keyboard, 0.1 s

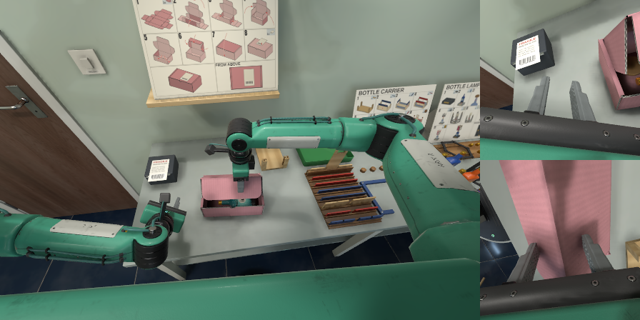R 1 544 358, 1 100 -5, -5 5 100, 62. L -230 561 295, -13 52 85, 89 44 -13, 30. Base. Head -4 50. Camera 1441, 0 77 64, 100 0 0

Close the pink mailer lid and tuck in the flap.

R> f5 s3 i4 x3 L> a9 f2 w2 e2 j4
